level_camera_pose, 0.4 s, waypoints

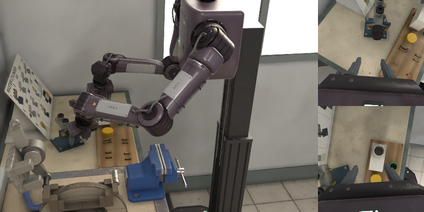R -257 939 1667, -14 94 31, 92 0 40, 74. L -302 950 1383, -27 88 39, 82 0 57, 56. Base. Camera 1880, 1 49 87, 100 -2 0
R436735667486594531592500540074 L424737596473588539582500557056 B500500500

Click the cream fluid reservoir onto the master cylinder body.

R440738670493594534598500519074
